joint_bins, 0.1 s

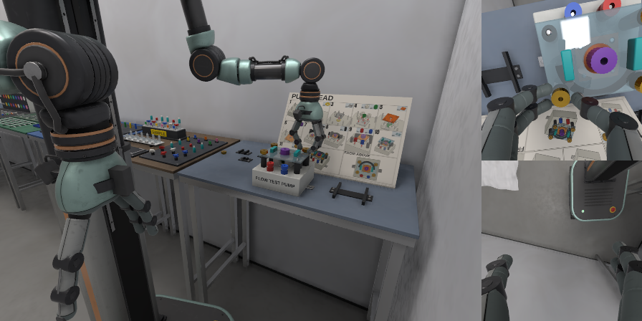R joints -44 19 125 13 -80 -79, 182 -290 137, 0 0 -100, 0 100 0, 126, tips 0 -75 146, 12 74 147, -12 74 147. L joints 3 10 88 10 -91 -30, 430 300 121, 0 0 -100, -87 50 0, 24, tips 0 21 145, 12 -20 146, -12 -20 146. Torso joints 945. Base. Camera 412 -512 374, -22 91 -35, 97 23 -2

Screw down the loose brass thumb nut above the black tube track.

128 128 128 128 128 128 255 128 128 128 128 128 128 128 128 128 128 127 128 127 128 170 51 128 128 128 128 128 128 128 128 128 128 128 128 128
